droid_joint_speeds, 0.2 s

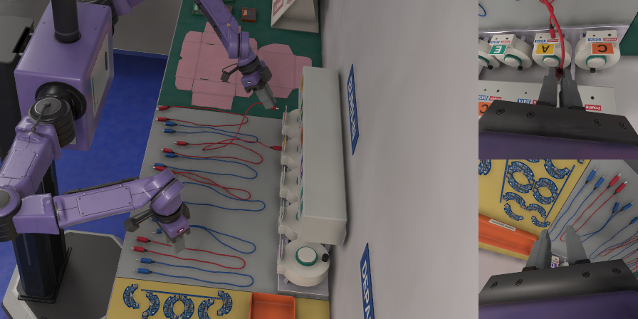R joints 96 101 89 123 -53 -103 14, 390 -415 1034, 13 11 -98, -64 76 0, 27. L joints 108 52 62 108 -96 -55 64, 597 189 999, 55 -17 -82, 29 96 0, 11. Torso joints 799. Base. Camera 500 -1442 2329, 1 72 -70, 99 7 9

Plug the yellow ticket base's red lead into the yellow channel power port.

[0.00, 0.00, 0.00, -0.01, 0.00, 0.00, -0.01, 0.72, 0.15, 0.07, -0.12, -0.15, 0.01, -0.23, 0.50, 1.00, 0.000, 0.000, 0.000, 0.00]
